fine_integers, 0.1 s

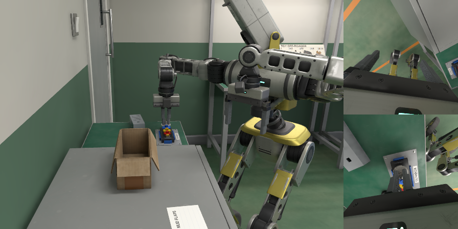R 276 -323 60, 0 0 -100, -76 65 0, 11. L 385 121 189, 0 0 -100, 0 -100 0, 110. Base. Camera 1168 551 503, -69 -65 -31, -69 73 1
27572,-32311,5997,13073,-28547,53,1112,38521,12110,18863,31411,3,9,11000,0,0,0

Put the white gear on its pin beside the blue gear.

27572,-32313,5899,13067,-28546,44,2212,38532,12100,18849,31412,3,7,11000,0,3,1
